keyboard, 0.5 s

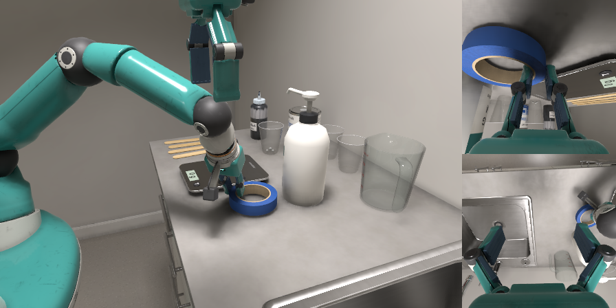R -23 73 354, 0 100 0, -33 0 95, 96. L 1 360 630, 16 88 44, -93 -1 36, 18. Camera 396, -1 40 92, 100 2 0

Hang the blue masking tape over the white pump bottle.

R> w1 L> a25 r87 w22 k8 e2 l7 x18
